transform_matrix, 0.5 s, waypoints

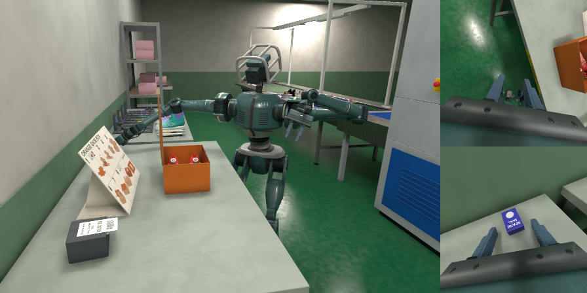R 334 -883 37, 34 -77 -53, -92 -40 -1, 71. L 361 261 235, 37 -25 -89, 0 -96 27, 39. Base. Camera 1659 460 587, -88 -38 -30, -40 92 1
right matrix: 0.199 -0.918 0.342 0.334 -0.494 -0.396 -0.774 -0.883 0.847 -0.015 -0.532 0.037; gripper: 0.071
left matrix: 0.927 0.003 0.375 0.361 0.105 -0.962 -0.253 0.261 0.359 0.274 -0.892 0.235; gripper: 0.039
base: 0.000 0.000 0.000

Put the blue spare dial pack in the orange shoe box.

right matrix: 0.203 -0.916 0.346 0.354 -0.492 -0.401 -0.772 -0.912 0.846 -0.014 -0.532 0.012
